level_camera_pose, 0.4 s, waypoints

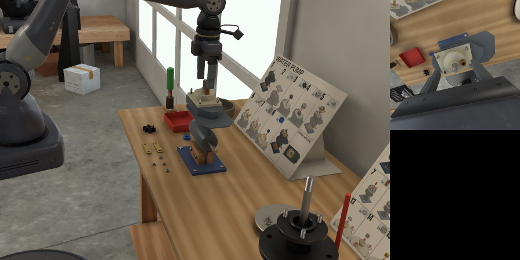R 49 429 1234, -1 100 0, 31 0 -95, 76. Base. Camera 700, 2 43 90, 100 -4 0
R512607559499600500531500405076 B500500500

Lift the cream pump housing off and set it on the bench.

R512618559499600499531500405076
